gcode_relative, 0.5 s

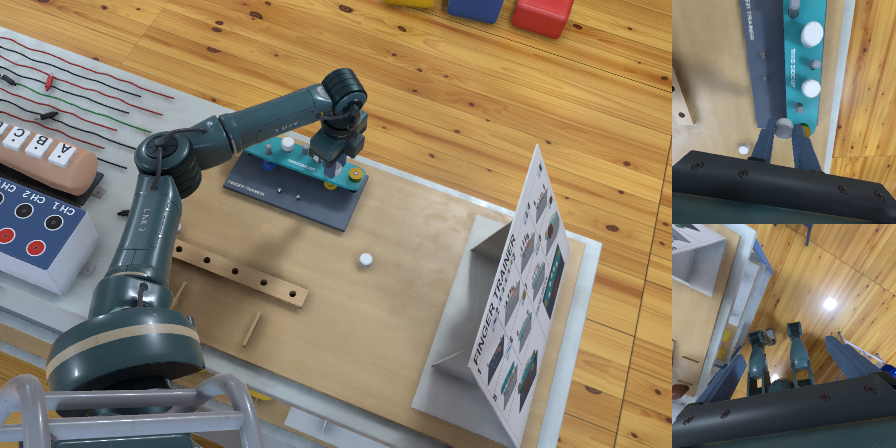R 335 -109 328, 0 0 -100, 0 -100 0, 110. L 452 575 132, 0 1 -100, 82 57 0, 24. Base. Camera 150 -115 1217, 21 45 -87, 95 -31 7

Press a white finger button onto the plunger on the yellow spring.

T2 G91 G1 X4.0 Y23.7 Z4.4 A0.0 B0.0 C-0.8 S0.0
